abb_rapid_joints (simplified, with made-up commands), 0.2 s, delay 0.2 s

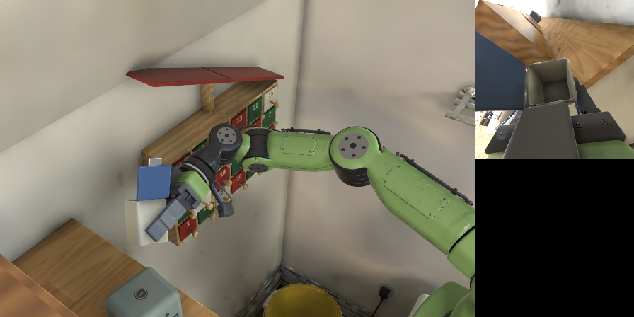R joints 22 82 61 53 -32 58 -30, 565 214 1207, 0 97 -22, 81 -13 -57, 60. Torso joints 376. Camera 101 579 1846, 45 -62 -64, -80 -59 0
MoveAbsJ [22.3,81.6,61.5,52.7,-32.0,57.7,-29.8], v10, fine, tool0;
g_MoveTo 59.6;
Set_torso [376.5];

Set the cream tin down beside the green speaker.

MoveAbsJ [14.9,78.3,57.1,43.3,-32.6,66.8,-38.0], v200, fine, tool0;
g_MoveTo 49.6;
